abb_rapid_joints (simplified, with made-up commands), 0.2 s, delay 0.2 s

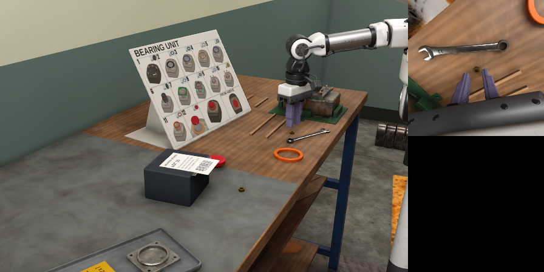R joints 58 105 -90 123 -77 81 -130, 641 33 888, 0 0 -100, -25 97 0, 24. Torso joints 582. Base. Camera -357 868 1360, 82 -43 -38, -47 -88 0
MoveAbsJ [57.5,105.5,-90.5,122.8,-76.9,81.3,-130.1], v10, fine, tool0;
g_MoveTo 24.2;
Set_torso [581.6];
Set_base [0.0,0.0,0.0];

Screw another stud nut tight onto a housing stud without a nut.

MoveAbsJ [56.8,104.0,-93.2,123.2,-79.7,79.7,-129.3], v80, fine, tool0;
Set_base [0.1,0.3,0.0];
